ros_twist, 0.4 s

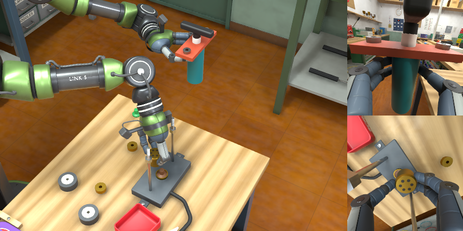R 579 -65 94, 0 0 -100, -66 75 0, 32, tips 0 -25 144, 12 25 146, -12 24 146. L 621 269 174, 95 -32 0, -32 -95 0, 41, tips 0 29 144, 12 -28 146, -12 -29 146. Base. Camera 778 -795 1003, -14 69 -71, 98 20 0

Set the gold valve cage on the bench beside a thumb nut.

right_twist: {linear: {x: -0.185, y: 0.042, z: -0.068}, angular: {x: 0.00, y: 0.00, z: 0.00}}
right_gripper: {position: 0.017}
right_thumb: {thumb_x: 0.000, thumb_y: 0.000, thumb_z: 0.000}
right_index: {index_x: 0.000, index_y: 0.000, index_z: 0.000}
right_middle: {middle_x: 0.000, middle_y: 0.000, middle_z: 0.000}
left_twist: {linear: {x: -0.001, y: 0.000, z: 0.001}, angular: {x: 0.00, y: 0.00, z: 0.00}}
left_gripper: {position: 0.026}
left_thumb: {thumb_x: 0.000, thumb_y: 0.000, thumb_z: 0.000}
left_index: {index_x: 0.000, index_y: 0.000, index_z: 0.000}
left_middle: {middle_x: 0.000, middle_y: 0.000, middle_z: 0.000}
cmd_vel: {linear: {x: 0.000, y: 0.000}, angular: {z: 0.000}}
